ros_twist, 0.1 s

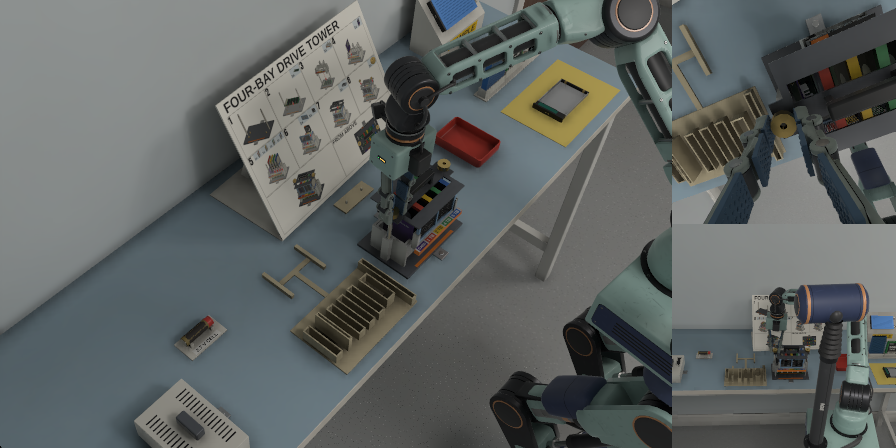R 443 319 150, 0 0 -100, -1 -100 0, 24. Base. Camera -147 1064 1212, 45 -46 -76, -68 -73 4

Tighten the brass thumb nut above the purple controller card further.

twist: {linear: {x: 0.000, y: 0.000, z: 0.000}, angular: {x: 0.00, y: 0.00, z: -0.96}}
gripper: {position: 0.014}
cmd_vel: {linear: {x: 0.000, y: 0.000}, angular: {z: 0.00}}
